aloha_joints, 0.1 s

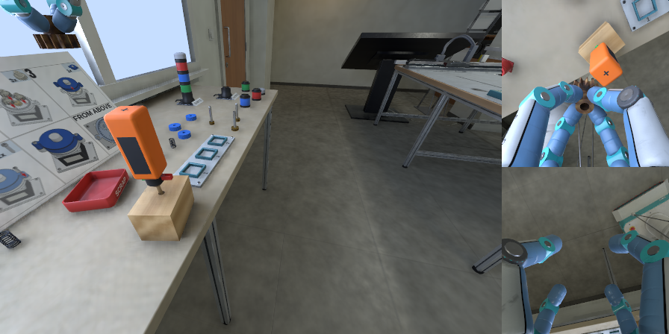R joints 63 103 -53 108 107 -94 -79, 365 -490 1176, -1 -1 -100, -22 97 -1, 62, tips 0 -37 123, 37 0 123, 0 38 123, -38 0 123. L joints 94 62 -71 112 -73 93 71, 406 199 1173, -2 1 -100, 100 1 -2, 11, tips 0 12 122, 13 0 123, 0 -12 123, -11 0 123. Torso joints 550. Base. Head 0 35. Camera 169 0 1161, 82 0 -58, 0 -100 0
[1.634, 1.084, -1.248, 1.962, -1.276, 1.615, 1.243, 0.09, 0.000, 0.012, 0.122, 0.013, 0.000, 0.123, 0.000, -0.012, 0.123, -0.011, 0.000, 0.123, 1.104, 1.803, -0.925, 1.887, 1.869, -1.643, -1.387, 0.49, 0.000, -0.037, 0.123, 0.037, 0.000, 0.123, 0.000, 0.038, 0.123, -0.038, 0.000, 0.123, 0.550, 0.000, 0.000, 0.000, 0.001, 0.613]

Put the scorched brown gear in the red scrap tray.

[1.634, 1.093, -1.245, 1.976, -1.274, 1.613, 1.249, 0.00, 0.000, 0.004, 0.118, 0.000, 0.002, 0.116, 0.001, 0.000, 0.117, 0.003, 0.002, 0.115, 1.103, 1.812, -0.922, 1.899, 1.872, -1.636, -1.391, 0.50, 0.000, -0.038, 0.123, 0.038, 0.000, 0.123, 0.000, 0.038, 0.123, -0.038, 0.000, 0.123, 0.550, 0.008, -0.001, 0.010, 0.004, 0.612]
